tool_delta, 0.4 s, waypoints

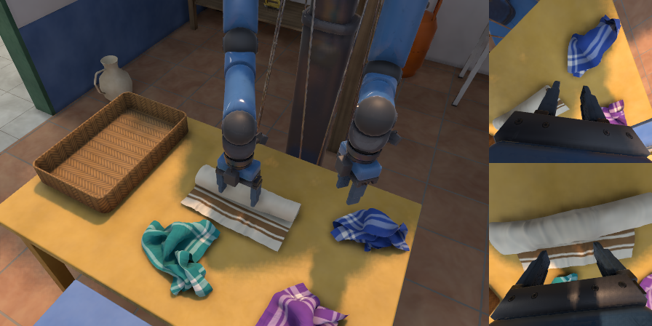R -2 744 600, 0 100 0, 88 0 -47, 84. L 253 658 542, 0 100 0, 28 0 -96, 41. Base. Camera 810, 1 72 69, 100 -2 0

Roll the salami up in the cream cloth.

R533500499500501500500 L500500500501500501500 B500500500
